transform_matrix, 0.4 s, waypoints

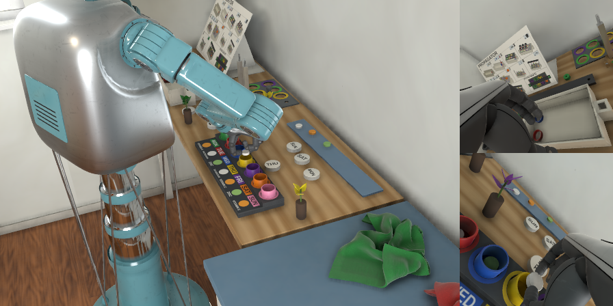R 338 -215 59, -1 0 -100, 91 -42 0, 10, tips 18 29 107, 18 64 108, 7 43 69. L 472 399 243, 0 0 -100, -100 -8 0, 47, tips 15 -16 125, 21 -78 126, 4 -78 126. Base. Camera -688 -1311 983, 56 64 -52, 72 -69 -8
right matrix: 0.421 0.907 -0.006 0.338 0.907 -0.421 -0.001 -0.215 -0.003 -0.005 -1.000 0.059; gripper: 0.010; thumb: 0.018 0.029 0.107; index: 0.018 0.064 0.108; middle: 0.007 0.043 0.069
left matrix: 0.084 -0.996 -0.003 0.472 -0.996 -0.084 0.000 0.399 0.000 0.003 -1.000 0.243; gripper: 0.047; thumb: 0.015 -0.016 0.125; index: 0.021 -0.078 0.126; middle: 0.004 -0.078 0.126
base: 0.000 0.000 0.000

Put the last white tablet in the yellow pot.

right matrix: 0.433 0.902 -0.006 0.339 0.902 -0.433 0.000 -0.215 -0.002 -0.005 -1.000 0.050; gripper: 0.007; thumb: 0.017 0.030 0.106; index: 0.018 0.061 0.107
left matrix: 0.078 -0.997 -0.003 0.471 -0.997 -0.078 0.001 0.400 -0.001 0.003 -1.000 0.243; thumb: 0.015 -0.015 0.125; index: 0.021 -0.077 0.126; middle: 0.004 -0.078 0.125
